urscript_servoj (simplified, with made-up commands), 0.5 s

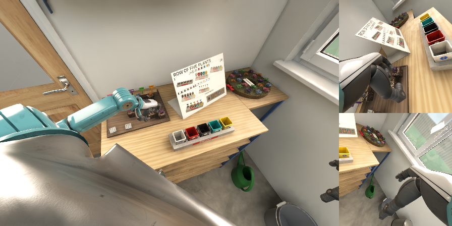R joints 25 50 -16 144 35 -113 61, 369 -291 293, 0 0 -100, 95 -31 0, 96, tips 15 -12 123, 21 106 124, 4 106 125. L joints -10 48 -2 122 37 -62 20, 379 325 126, 0 -6 -100, -99 14 0, 28, tips 16 -17 106, 16 -77 108, 6 -43 74. Torso joints 465. Base. Head 32 52. Camera 90 40 655, 53 33 -78, 53 -85 0
right: servoj([0.4380, 0.8740, -0.2856, 2.5119, 0.6124, -1.9699, 1.0603])
right: rq_move(0)
right: set_thumb([0.015, -0.012, 0.123])
right: set_index([0.021, 0.106, 0.124])
right: set_middle([0.004, 0.106, 0.125])
left: servoj([-0.1805, 0.8386, -0.0434, 2.1289, 0.6520, -1.0741, 0.3481])
left: rq_move(181)
left: set_thumb([0.016, -0.017, 0.106])
left: set_index([0.016, -0.077, 0.108])
left: set_middle([0.006, -0.043, 0.074])
set_torso([0.465])
set_base([0.000, 0.000, 0.0000])
set_head([0.5600, 0.9017])

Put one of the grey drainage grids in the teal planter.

right: servoj([0.4339, 0.8750, -0.2852, 2.5105, 0.6105, -1.9656, 1.0596])
left: servoj([-0.6274, 1.0872, 0.3219, 1.9758, 1.2768, -0.7592, -0.3184])
left: rq_move(182)
left: set_index([0.016, -0.077, 0.107])
set_base([0.000, 0.000, 0.0003])
set_head([0.5589, 0.9017])
